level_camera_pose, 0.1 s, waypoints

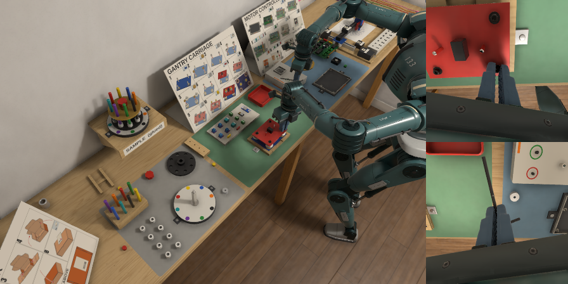R 363 969 1120, 0 100 -1, 49 0 87, 3. L 288 1037 899, -1 100 -1, 86 1 51, 7. Base. Camera 1946, 0 78 62, 100 0 0
R591742530500600499549500587003 L572759475499600499586501551007 B500500500

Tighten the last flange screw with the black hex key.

R591742530500600499549500587000 L572759475499600499574501567017
